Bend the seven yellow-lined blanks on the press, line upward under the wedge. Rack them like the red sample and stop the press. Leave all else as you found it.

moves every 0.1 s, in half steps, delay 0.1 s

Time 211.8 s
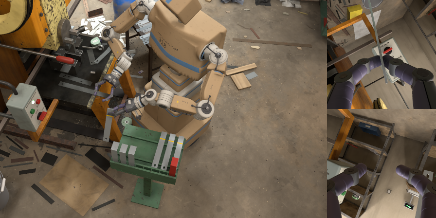C556 R424890529444542429583533454042t500470646i500529646e432866632 L446853479411544488491457410000t500507645i500495645e559837476

L455492520534480497500
L460496525532478499500
L464500531532478501500
L469502535532478503500
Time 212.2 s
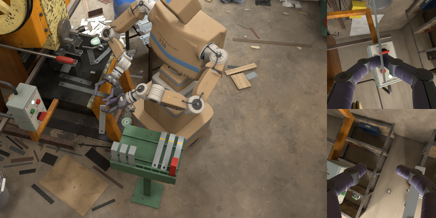C556 R424890529444542429583533454042t500470646i500529646e432866632 L437852483413548487504480402000t500507645i500495645e547835481

L469504537532478503500
L469506537532476503500
L471506536530476504500
L469506539533476505500
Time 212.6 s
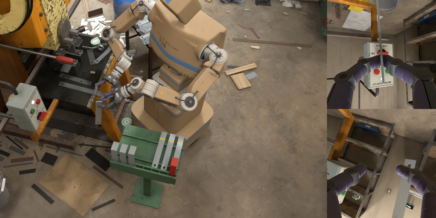C556 R424890529444542429583533454042t500470646i500529646e432866632 L431852491415550484521504402000t500507645i500495645e539836487

L469506539533478505500
L469506537532478503500
L469506537530478504500
L471506536528478504500
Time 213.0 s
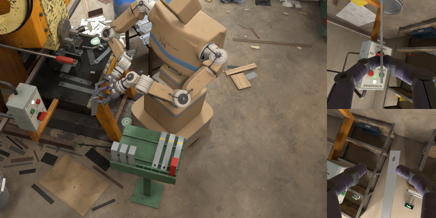C556 R424890529444542429583533454042t500470646i500529646e432866632 L425853499416551482536528411000t500507645i500495645e532839494

L475506534528480504500
L476504528524482504500
L480504522518486503500
L485504513512492501500
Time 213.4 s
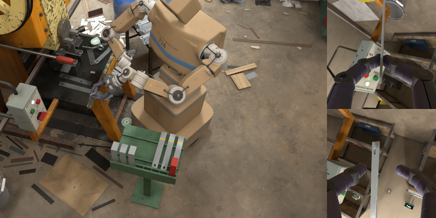C556 R424890529444542429583533454042t500470646i500529646e432866632 L421854505418553480547545424000t500507645i500494645e526840502

L491504509508496501500
hold
L494502502
hold
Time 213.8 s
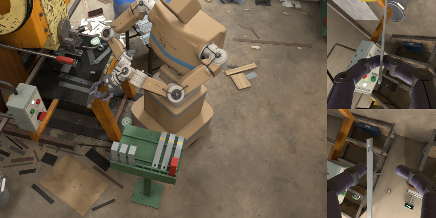C556 R424890529444542429583533454042t500470646i500529646e432866632 L420854507418553480549548428000t500507645i500494645e525841504

hold
hold
hold
L494502500
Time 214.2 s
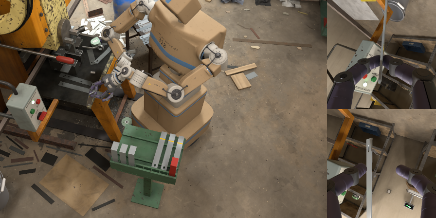C556 R424890529444542429583533454042t500470646i500529646e432866632 L420854507418553480549548428000t500507645i500494645e525841504

hold
L494502500
hold
hold
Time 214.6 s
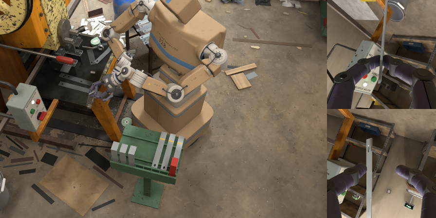C556 R424890529444542429583533454042t500470646i500529646e432866632 L420854507418553480549548428000t500507645i500494645e525840504

hold
hold
hold
R496502500 Lt500473482i500537473
